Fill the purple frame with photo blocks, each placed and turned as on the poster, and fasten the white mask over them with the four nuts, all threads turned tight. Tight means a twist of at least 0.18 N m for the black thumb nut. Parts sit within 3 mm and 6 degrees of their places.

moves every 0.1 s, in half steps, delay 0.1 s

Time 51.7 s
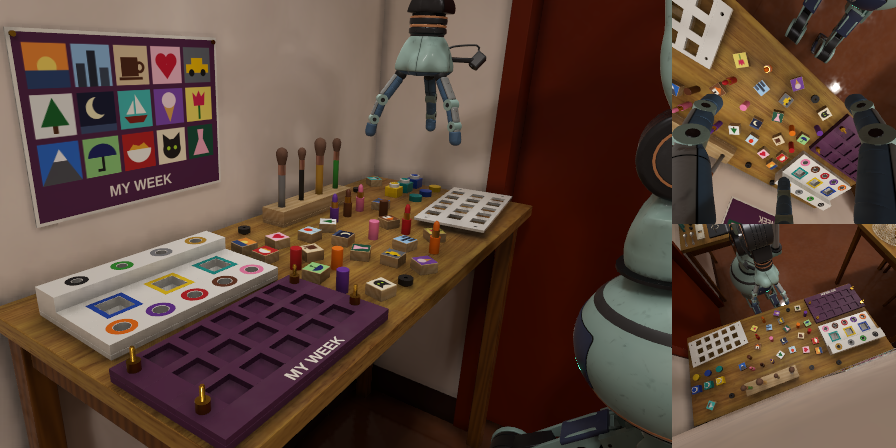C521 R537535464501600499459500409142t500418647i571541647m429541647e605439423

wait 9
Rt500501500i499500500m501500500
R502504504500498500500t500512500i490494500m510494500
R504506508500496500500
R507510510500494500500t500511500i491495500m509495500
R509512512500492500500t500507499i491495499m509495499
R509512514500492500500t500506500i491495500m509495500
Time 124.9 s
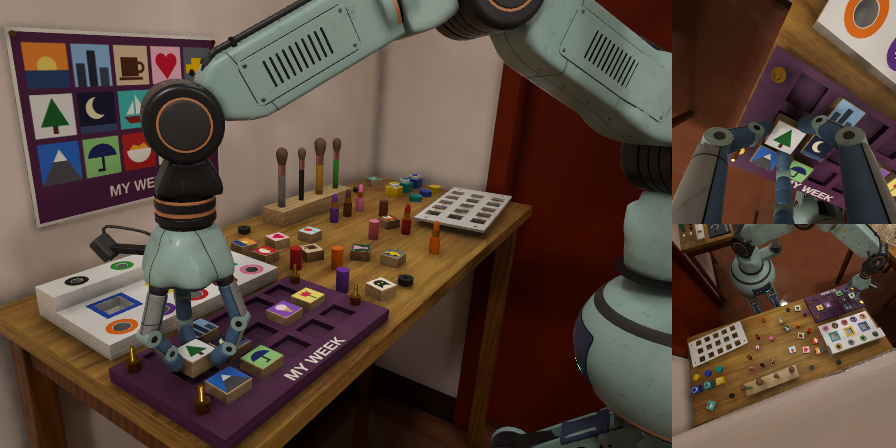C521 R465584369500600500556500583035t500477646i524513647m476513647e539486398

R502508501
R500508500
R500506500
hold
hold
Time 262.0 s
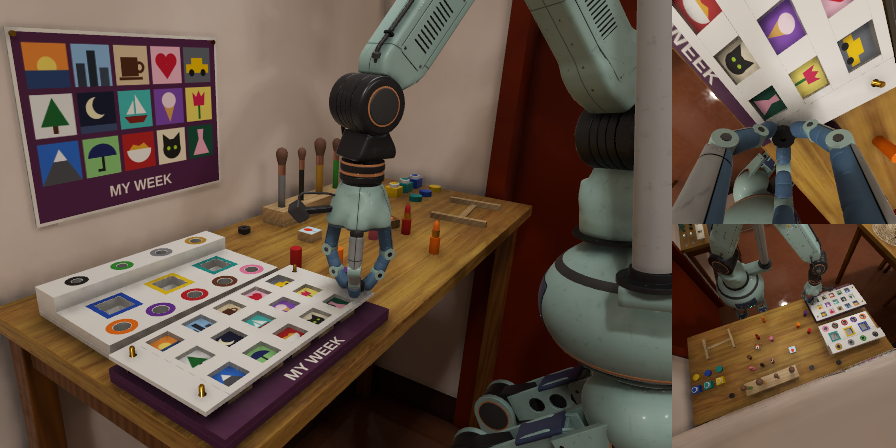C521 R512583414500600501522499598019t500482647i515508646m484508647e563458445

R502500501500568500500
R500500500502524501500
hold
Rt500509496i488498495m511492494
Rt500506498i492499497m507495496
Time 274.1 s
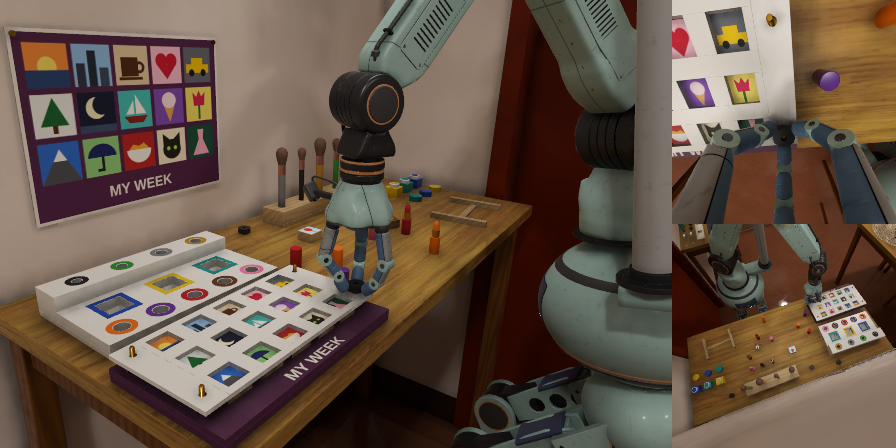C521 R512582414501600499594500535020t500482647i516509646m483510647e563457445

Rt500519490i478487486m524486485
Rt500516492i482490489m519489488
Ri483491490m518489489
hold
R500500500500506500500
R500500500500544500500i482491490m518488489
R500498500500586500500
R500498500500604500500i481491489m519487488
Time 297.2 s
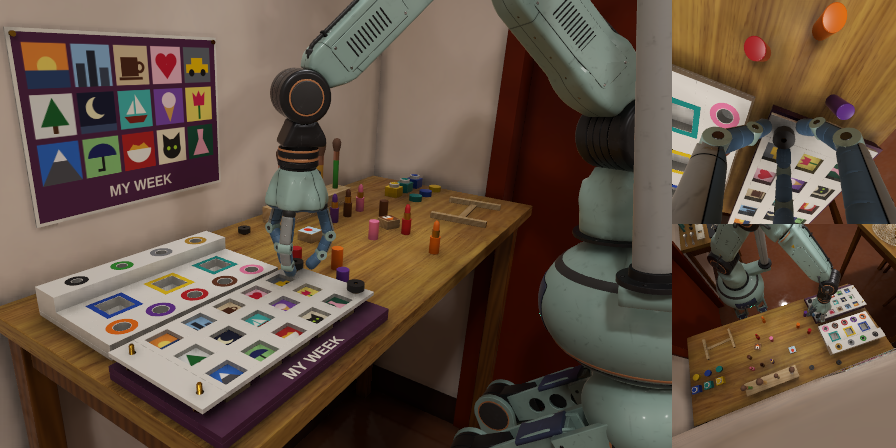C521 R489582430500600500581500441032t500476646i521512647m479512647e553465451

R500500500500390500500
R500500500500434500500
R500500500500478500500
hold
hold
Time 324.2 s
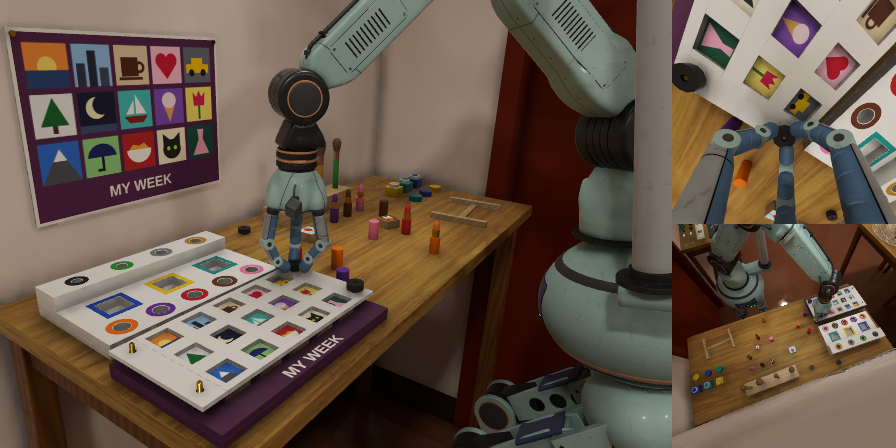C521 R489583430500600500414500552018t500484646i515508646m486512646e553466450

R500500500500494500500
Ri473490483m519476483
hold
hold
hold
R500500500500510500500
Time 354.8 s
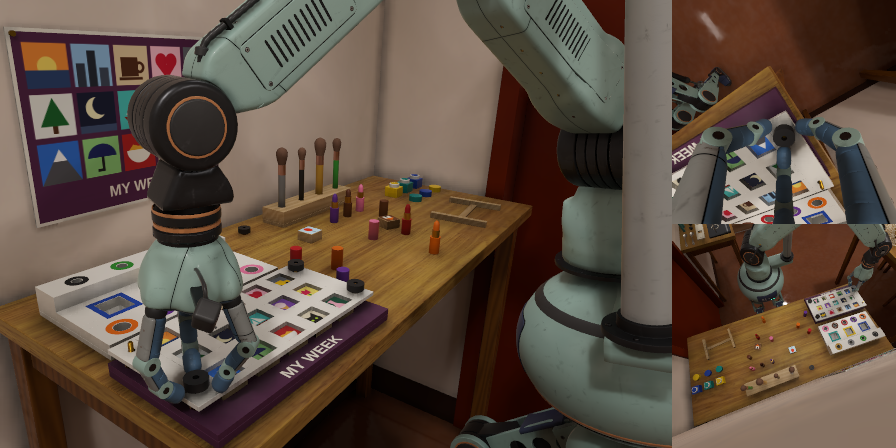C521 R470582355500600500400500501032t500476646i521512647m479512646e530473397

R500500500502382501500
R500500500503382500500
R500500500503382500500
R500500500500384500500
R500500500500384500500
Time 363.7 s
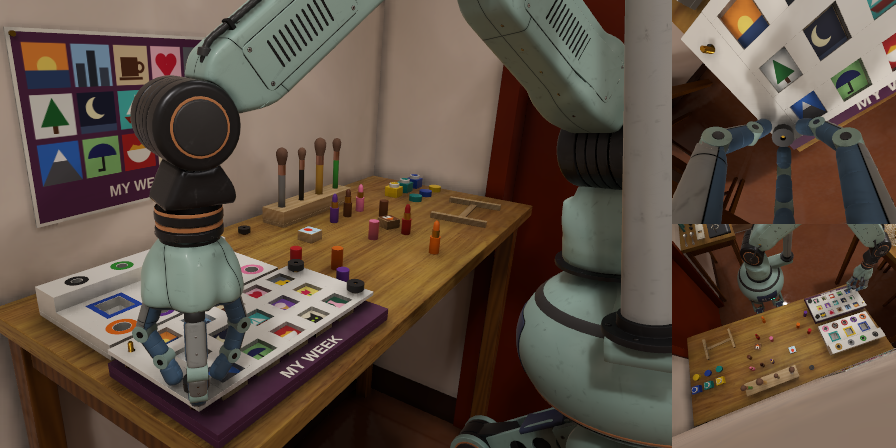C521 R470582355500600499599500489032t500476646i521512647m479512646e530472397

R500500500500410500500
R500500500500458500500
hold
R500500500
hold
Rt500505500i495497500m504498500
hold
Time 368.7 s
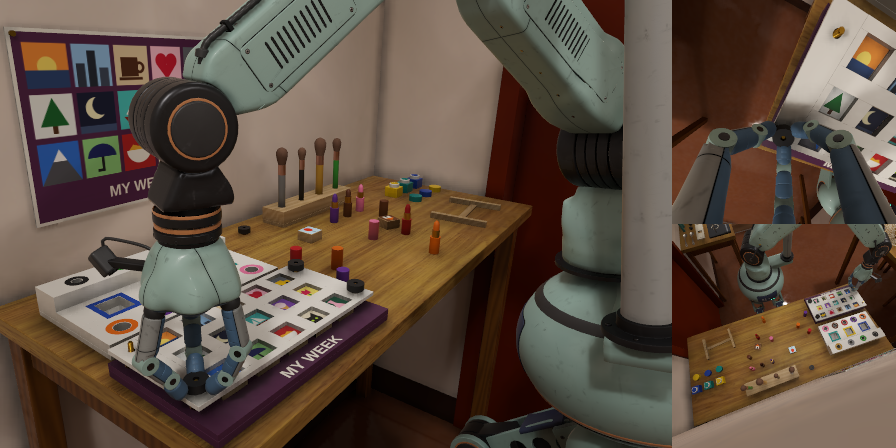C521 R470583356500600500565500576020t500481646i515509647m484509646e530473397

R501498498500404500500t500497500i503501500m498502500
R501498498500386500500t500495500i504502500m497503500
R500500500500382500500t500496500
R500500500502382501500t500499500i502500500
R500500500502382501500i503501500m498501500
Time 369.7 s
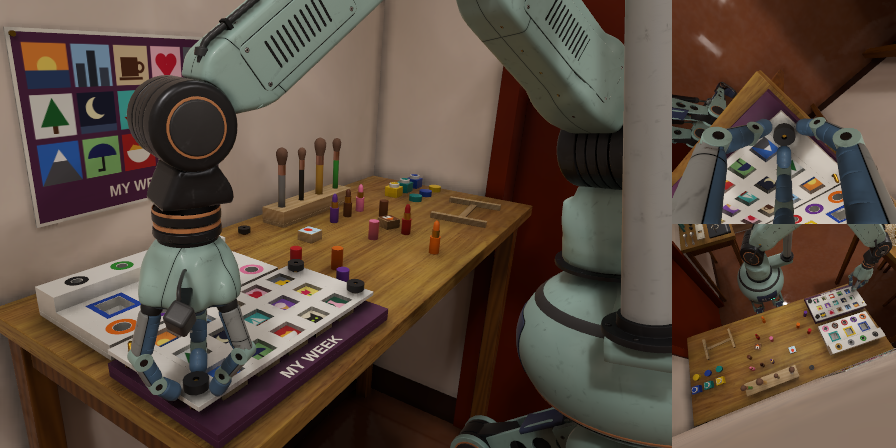C521 R470582355501600500402501522032t500476646i521512647m479512647e530473397

R500500500502384501500
R501500498500382500500
R500500500500382500500
R500500500502382501500
R500500500502382501500
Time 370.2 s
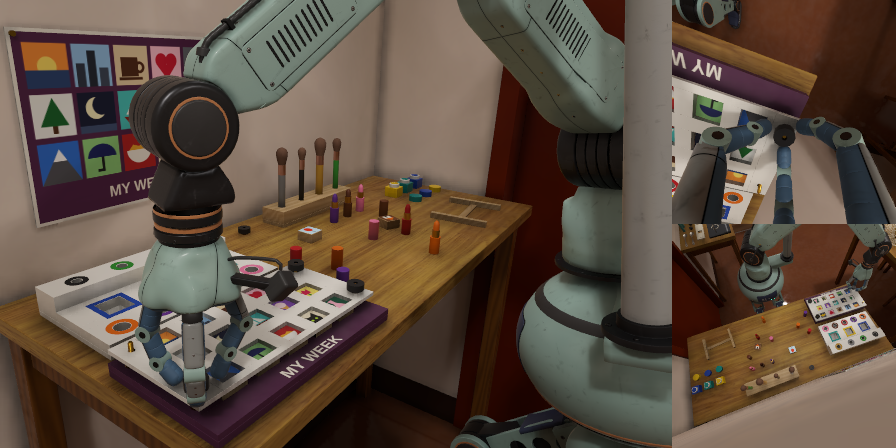C521 R470582356500600500437500422032t500476646i521512647m479512647e530473397

R500500500502382501500
R500500500502384501500
R500500500502384501500
R500500500503382500500
R500500500503382500500
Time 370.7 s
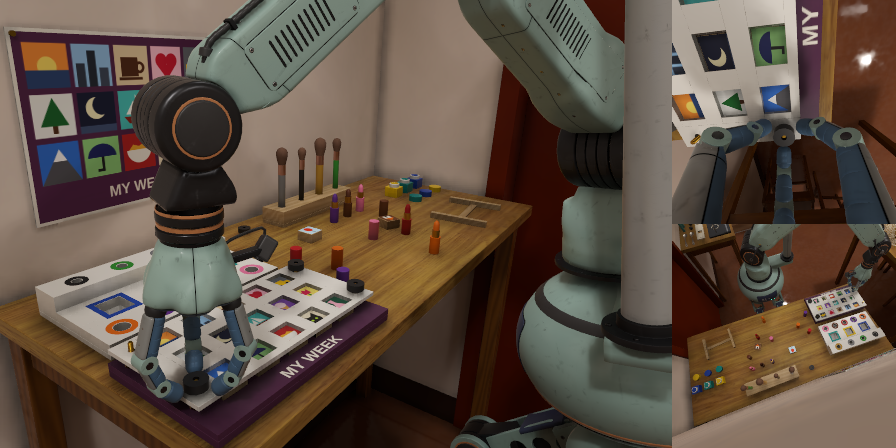C521 R470582355499600500543500410032t500476646i521512647m479512647e530472397

R500500500500382500500
R500500500500382500500
R500500500502382501500
R500500500502382501500
R500500500500390500500
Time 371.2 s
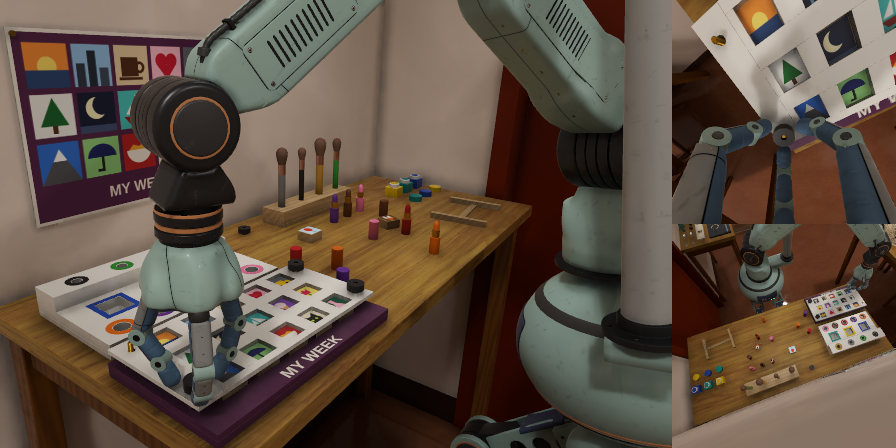C521 R470582355499600500600501500032t500476646i521512647m479512647e530473397

R500500500500432500500
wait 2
R500500500500500500500
hold
Rt500504501i495497500m504497500
hold
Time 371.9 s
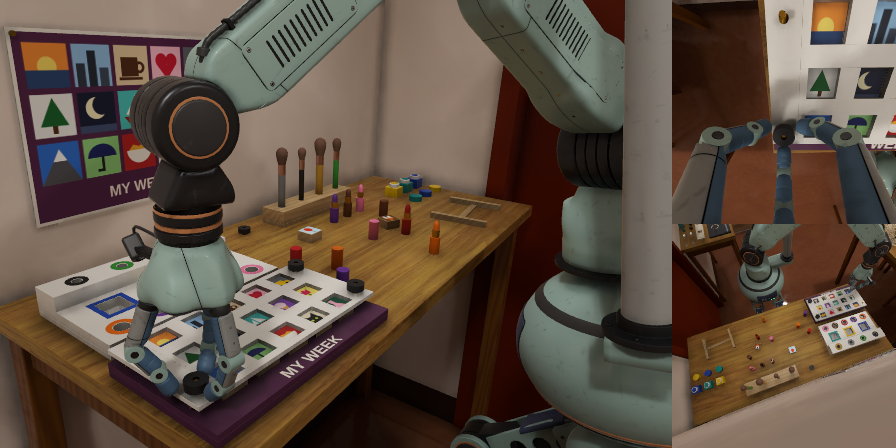C521 R470582355500600499591500540032t500476646i521512647m479512647e530473397

R502500501t500504500i495497500m504497500
Rt500506500i495497500m505498500
Rt500506500i495497500m505498500
Rt500501499i498499499m502500499
Rt500508496i489493494m511494494
Rt500516491i479488486m521488487
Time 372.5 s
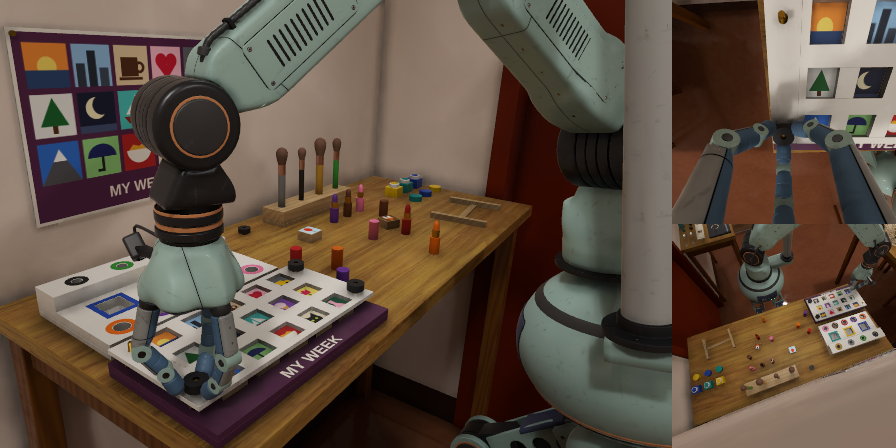C521 R470582355500600499592500540021t500481648i516509648m483509648e530472397

Rt500522488i473485481m527485482
hold
R499498502500508500500
R499498502500542500500
R500498500500578500500
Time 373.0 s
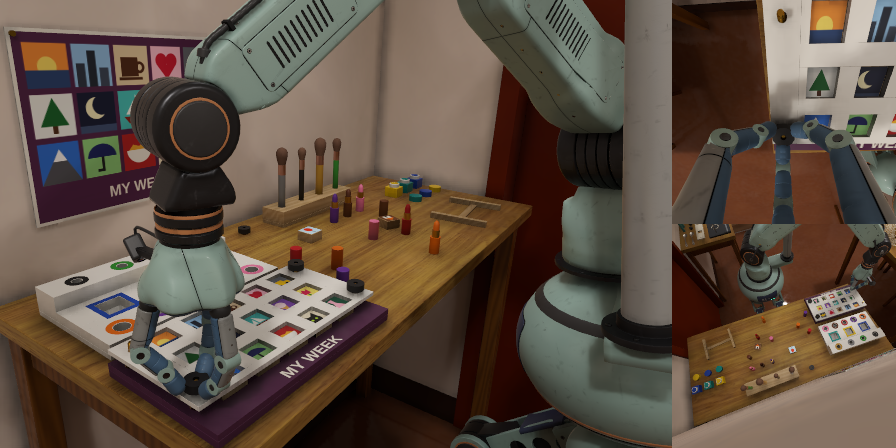C521 R470582355500600499592500538018t500482646i514509646m485507646e530473397

R500498500500596500500
R499498502498600499500
R500498503498600499500
R500498503500600500500
R502498501500598500500
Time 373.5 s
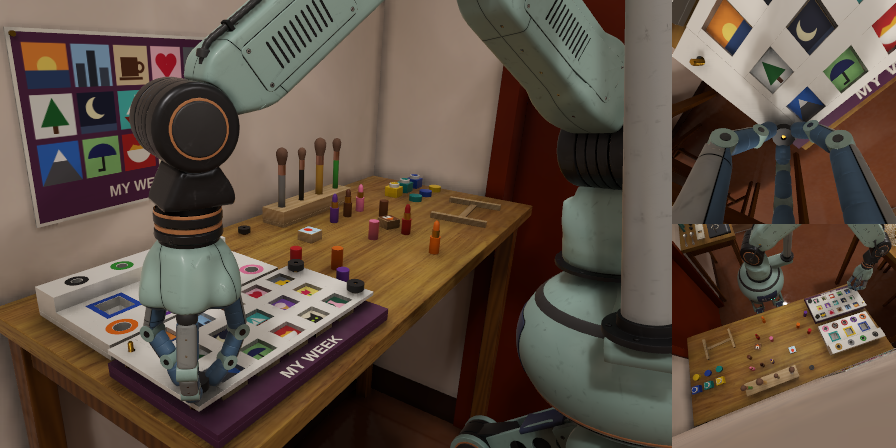C521 R470583355500600499589500455018t500482646i514509646m485507646e530473397

R502498501500598500500i475484482m526487483
R502498501500598500500
R502498501500596500500
R502498501498586499500
R502498501498574499500
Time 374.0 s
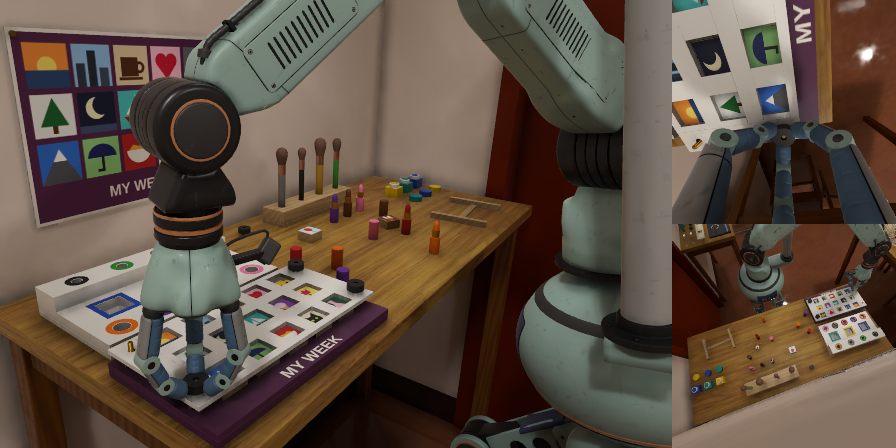C521 R470583355499600501517501402018t500482646i514509646m485508646e530473397

R502498501500566500500
R502498501500564500500
R502498501498564499500
R503498500498564499500
R503498500500564500500i472487481m523484483
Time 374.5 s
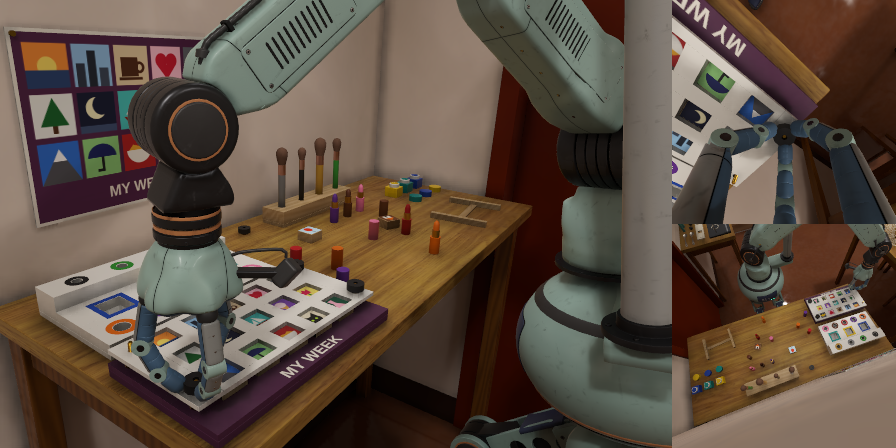C521 R469583356500600500454500411018t500482646i516507647m487510646e530473397

R503498500500564500500i470489481m521482483
R502496501500548500500t500516492i472493485m517480486
R500496500500530500500t500512495i476498489m512480490
R500496500500522500500t500514493i473498486m513477487
R500496500500522500500t500516492i470497484m515476485
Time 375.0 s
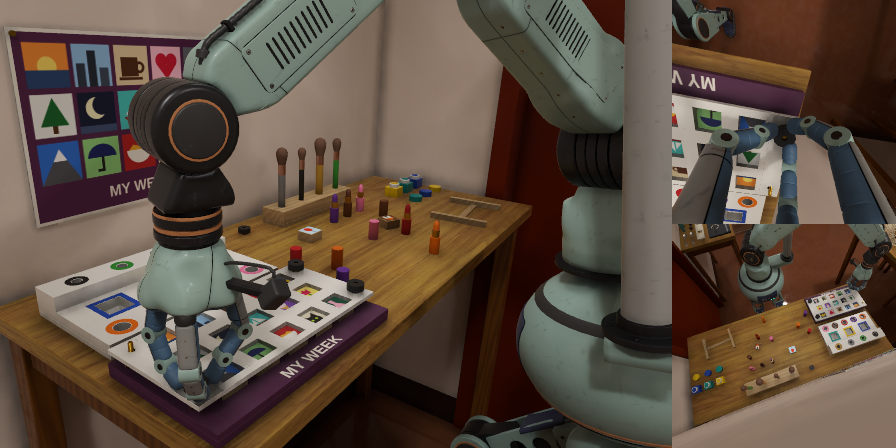C521 R470583355500600501418501443018t500483645i517503646m489514646e530473396

R502498501500522500500t501518490i468496482m518474482
R500500500500492500500i468497482m518474482
R500500500500484500500t501518490i468498482m517473482
Rt501518490i468498482
hold
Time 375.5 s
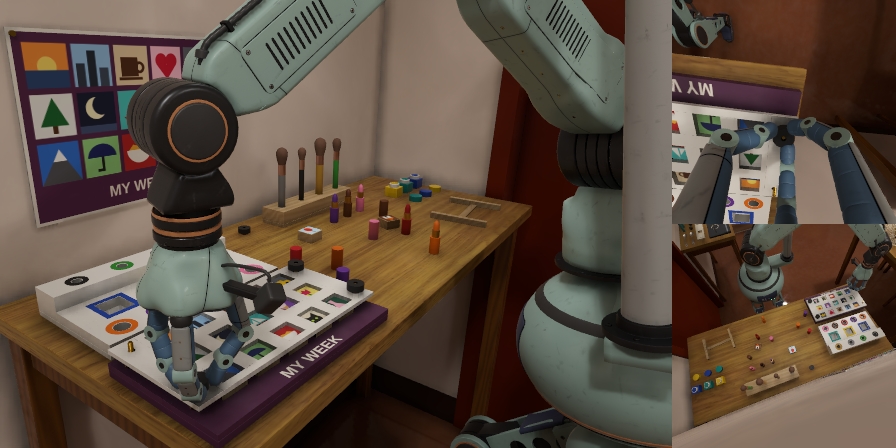C521 R470583355500600501415501447017t500483646i516504646m487512646e530473396

Rt501518490i468499482m518473482
R500498503500504500500
R500498503500512500500t501518490m518472481
R500500503500520500500t501518490i468499481
R500500503500524500500
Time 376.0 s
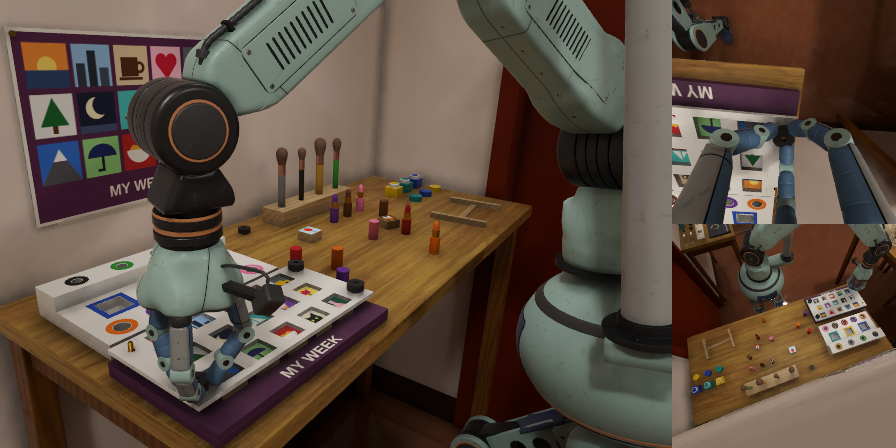C521 R470583355500600501413501451017t500483646i515505646m486512646e530473396

R500498503500524500500t501518491i468500482m518471481
R500498503500524500500t501518491i468501482
R500498503500522500500t501518491i467501482m518470481
R500500503498516499500t501518490m518470480
R500500500500492500500t501518490
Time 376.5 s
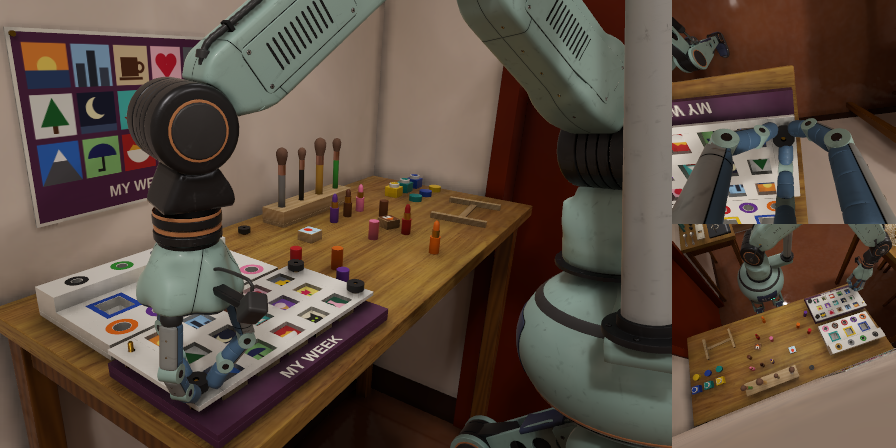C521 R470583355500600501405500470017t500483646i515505646m485511646e530473396

Rt501518490
Rt501518490i468501482
hold
Rt501518490m522475480
Rt501509496i483498492m514489492
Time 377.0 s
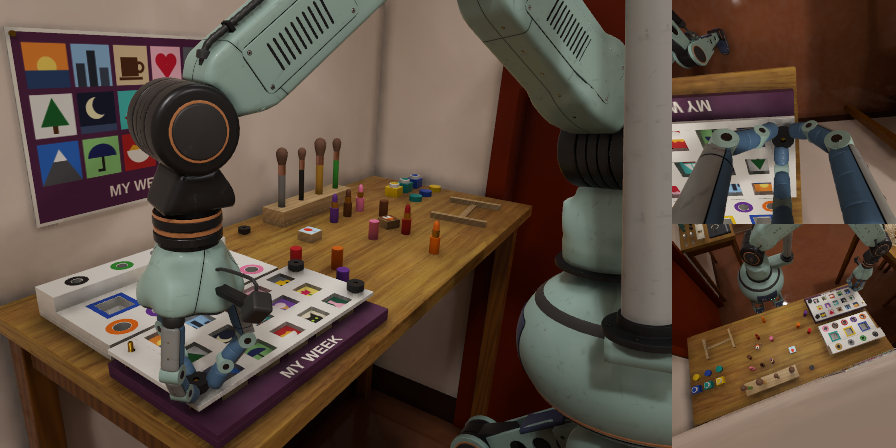C521 R470583355500600501407500464018t500484645i513508646m482507647e530473396

Rt500499500i500499500m501500500
Rt500498500i502501500m499501500
Rt500496500i503502500m497501500
Rt500492500i508506499m493504499
Rt500490500i508507499m494505499
Rt500494501i507506500m497504500
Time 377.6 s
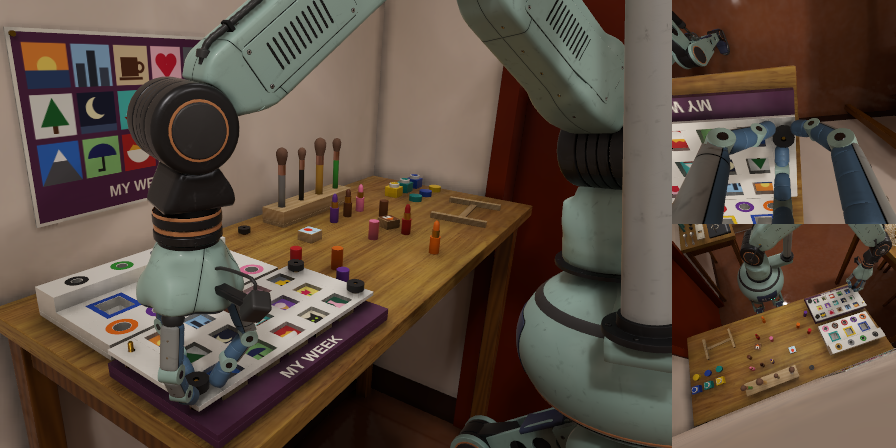C521 R470583355500600501406500465026t500479646i518509646m479509647e530473396

Ri503503501
Ri501500501
hold
Rm501500500
hold
R502488501
R502470501
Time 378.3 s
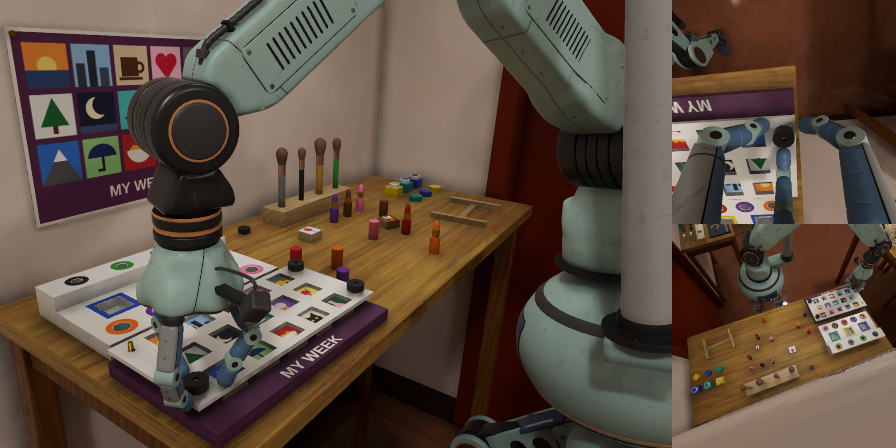C521 R470583355500600501406500465038t500473647i524513647m476513647e530473396

R499460520500498500500
R494462555500492500500
R491472589500486500500
R492484610500482500500
R491494617501480498500
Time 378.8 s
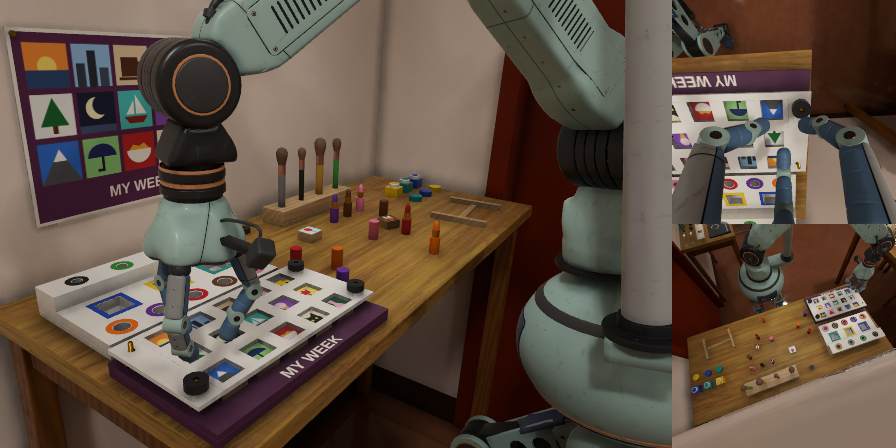C521 R469574363500600501408500461038t500473647i524513647m477513647e533467404

R493500619503478500500
R491500620502476501500
R490500619502474501500
R493500619501474498500
R491500620501474498500
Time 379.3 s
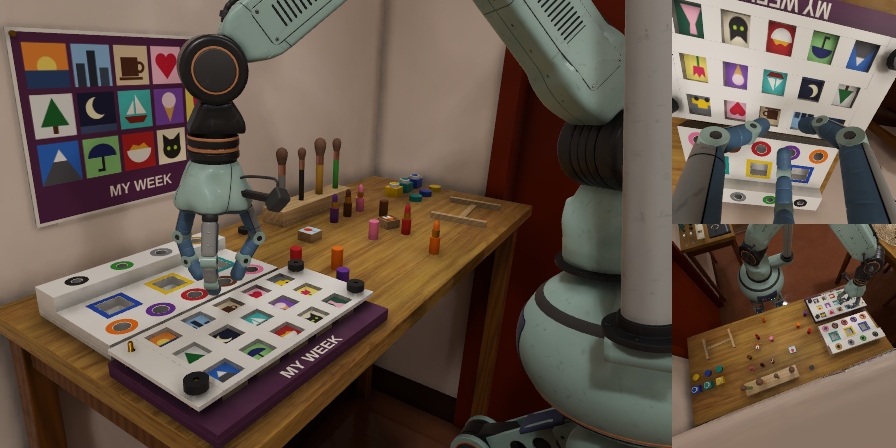C521 R466573399499600500419500441038t500473647i524513647m477513647e535462419

R491500617503474500500
R491500620503472500500
R491500620502472501500
R493500619502472501500
R491500617503472500500
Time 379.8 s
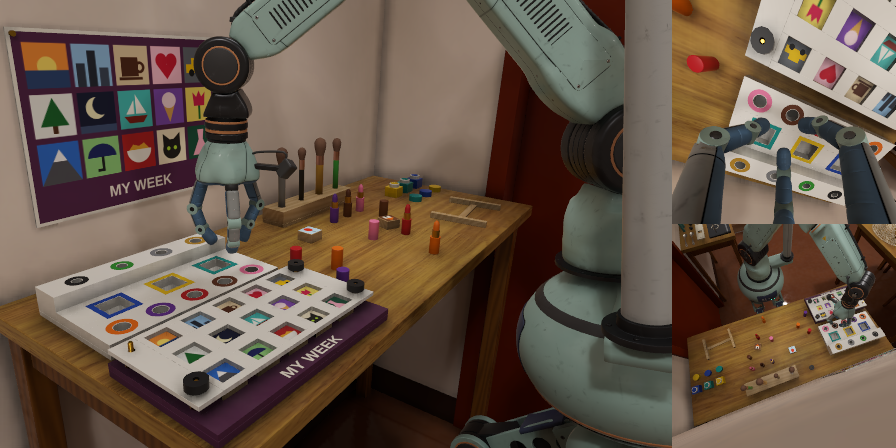C521 R463573432499600500437500422038t500473647i524513647m477513647e536463432

R491500620503474500500
R491500620502474501500
R493500619502474501500
R493502619503476500500
R491506617503478500500
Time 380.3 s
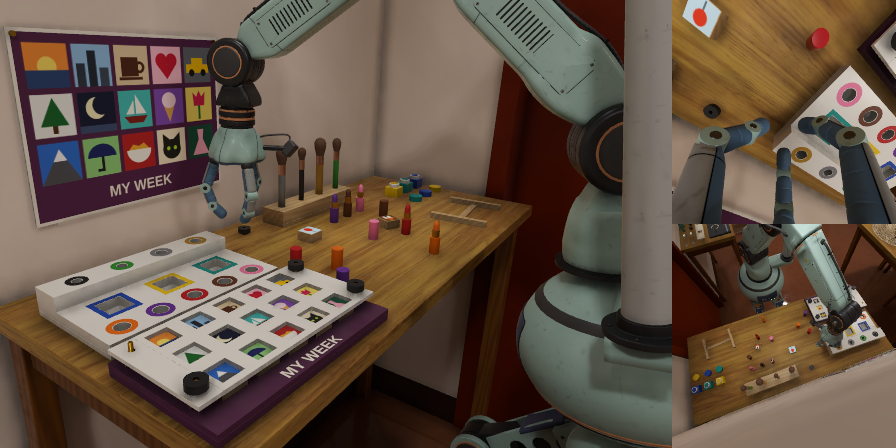C521 R460573464499600500459500409038t500473647i524513647m477513647e534468445

R492516610502480501500
R494532599502482501500
R494544573503486500500
R496548539
R498536514502498501500
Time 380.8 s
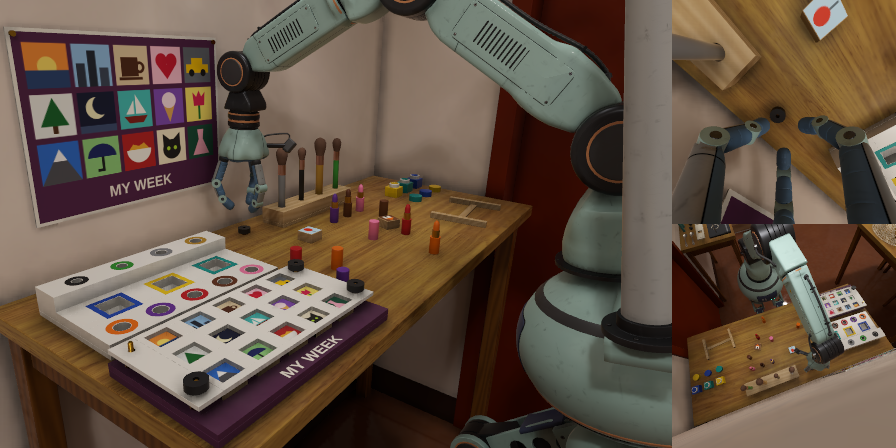C521 R457580492499600500476500403038t500473647i524513647m477513647e529480458

R500516503
R500504500500500500500
hold
hold
R500510497
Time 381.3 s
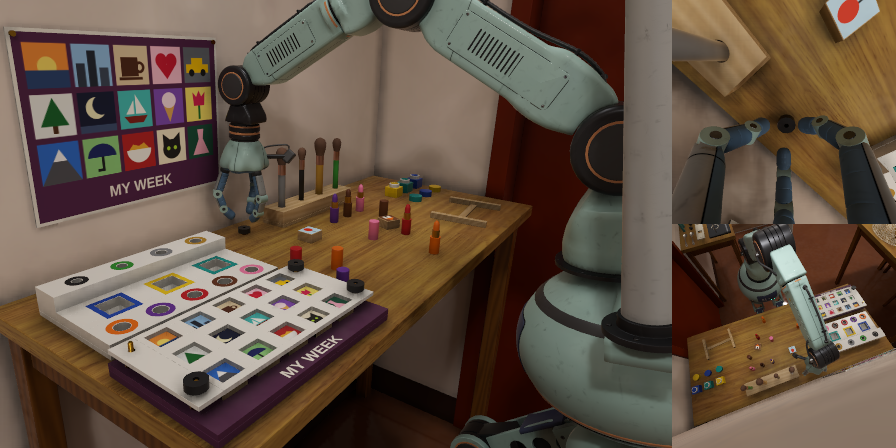C521 R457584494499600500477500403038t500473647i524513647m477513647e527483460

R499520494
R498528496
R500528497
R500524497
R498516499
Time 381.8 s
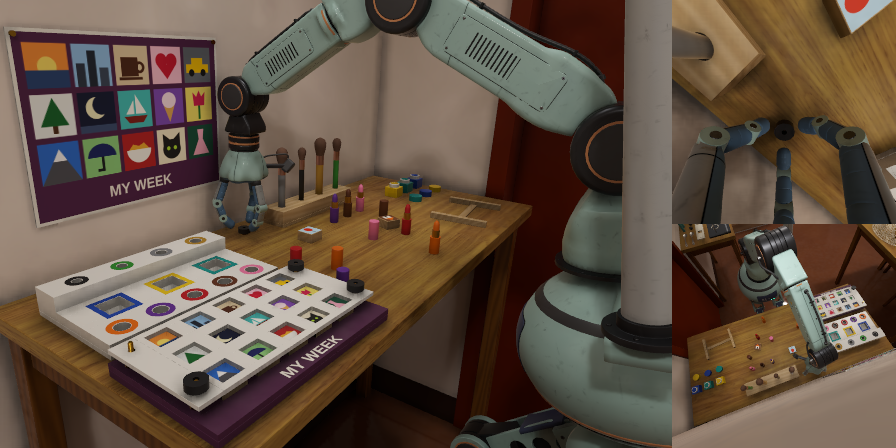C521 R457590493499600501477500403038t500473647i524513647m477513647e526485460

R500508500
hold
hold
R500500500
Rt500505500i496498500m505498500
hold
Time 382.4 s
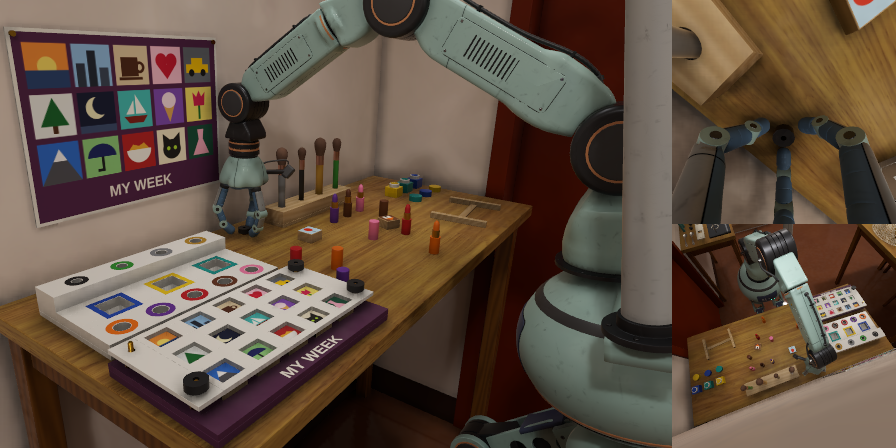C521 R457592493499600501477500403038t500473647i524513647m477513647e526487460

Rt500505500i495498500m505498500
Rt500505500i495498500m505497500
Rt500505500i496498500m504497500
Rt500505500i496497500m505497500
Ri496497500m505497500
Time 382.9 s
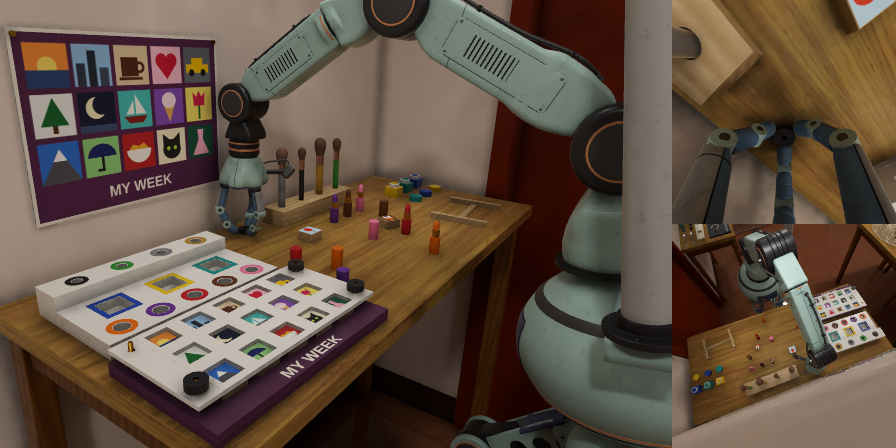C521 R457592493499600501477500403023t500481647i518510647m483510647e526487460

Rt500502499i498499499m503498499
Rt500505497i494497497m506496496
Rt500509496i490495495m510493494
R500498500i490495495
R500488500
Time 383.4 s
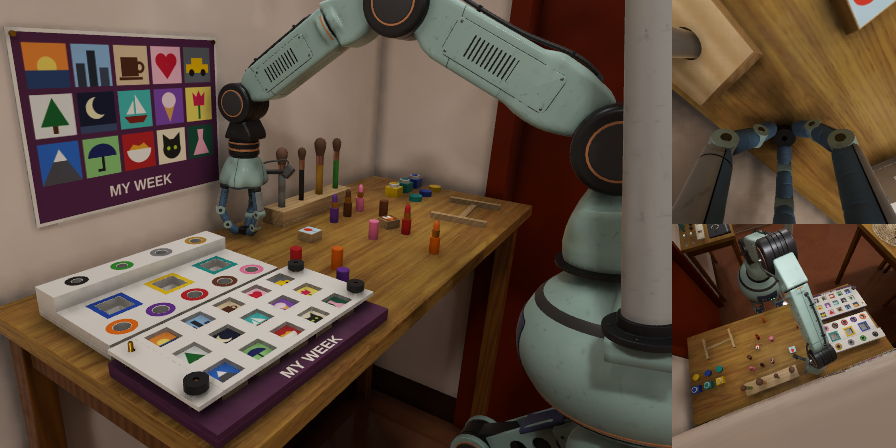C521 R457592493499600500477500403020t500482646i516509647m485509647e526487460

R500474497
R499452489500498500500t500506497i492496496m508495495
R498434475500492500500t500505497i494497497m507496496
R495434441500478500500t500505498
R492448410500462500500
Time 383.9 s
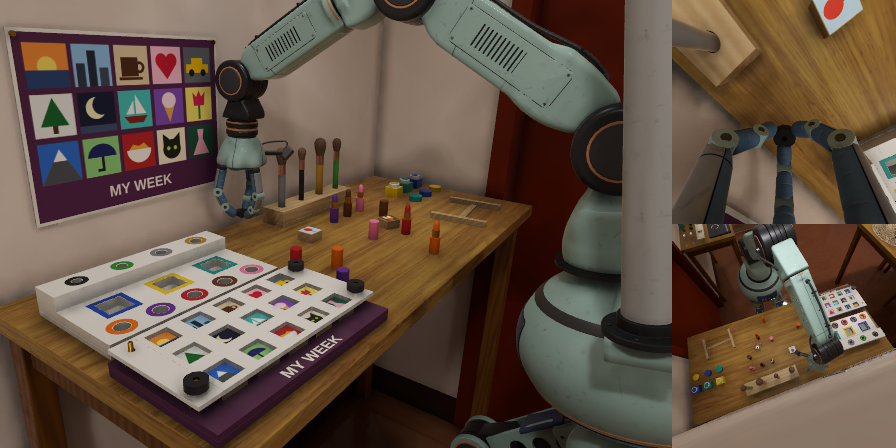C521 R456580489499600501482500402020t500482646i516509646m484509646e528481458

R490468390500452500500m507495497
R488488383501448498500
R487498380500444497500
R487500380498442499500
R489500382500440500500
